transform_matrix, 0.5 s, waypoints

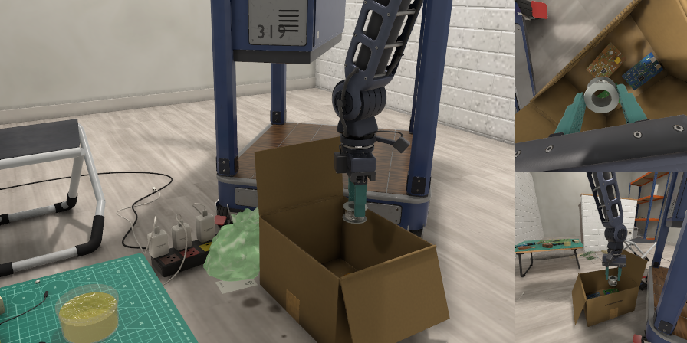R 488 120 209, -2 4 -100, 95 31 0, 48. Camera 1431 196 633, -89 -27 -35, -29 96 -1
matrix: -0.311 0.950 -0.019 0.488 0.949 0.312 0.042 0.120 0.046 -0.005 -0.999 0.209; gripper: 0.048

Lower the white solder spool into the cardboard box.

matrix: -0.322 0.947 -0.017 0.488 0.946 0.322 0.043 0.120 0.046 -0.003 -0.999 0.089; gripper: 0.039
